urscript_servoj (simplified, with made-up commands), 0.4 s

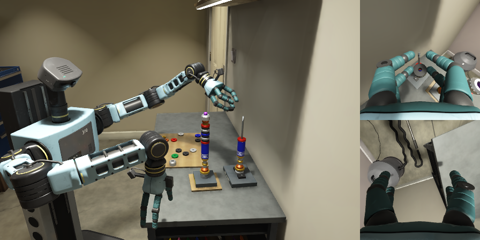R joints 108 35 -95 82 -77 97 136, 529 -173 108, 0 0 -100, 0 100 0, 112, tips 19 -66 131, 19 66 131, -19 66 131, -19 -66 131. L joints 104 47 -68 71 -93 64 -88, 687 255 329, 79 -35 -51, -40 -92 1, 20, tips 19 19 130, 19 -17 130, -19 -22 131, -19 23 131. Torso joints 489. Base. Camera 810 -774 658, -30 88 -36, 95 31 -2
right: servoj([1.8787, 0.6190, -1.6643, 1.4258, -1.3369, 1.6913, 2.3798])
right: rq_move(0)
right: set_thumb([0.019, -0.066, 0.131])
right: set_index([0.019, 0.066, 0.131])
right: set_middle([-0.019, 0.066, 0.131])
right: set_ring([-0.019, -0.066, 0.131])
left: servoj([1.8090, 0.8122, -1.1804, 1.2381, -1.6283, 1.1186, -1.5323])
left: rq_move(210)
left: set_thumb([0.019, 0.019, 0.130])
left: set_index([0.019, -0.017, 0.130])
left: set_middle([-0.019, -0.022, 0.131])
left: set_ring([-0.019, 0.023, 0.131])
set_torso([0.489])
set_base([0.000, 0.000, 0.0000])

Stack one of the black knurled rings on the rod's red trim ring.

right: servoj([1.8793, 0.6203, -1.6636, 1.4283, -1.3359, 1.6917, 2.3813])
left: servoj([1.8478, 0.4589, -1.2105, 0.7317, -1.6859, 1.0316, -1.6678])
left: rq_move(211)
left: set_thumb([0.019, 0.018, 0.131])
left: set_middle([-0.019, -0.016, 0.130])
left: set_ring([-0.019, 0.016, 0.130])
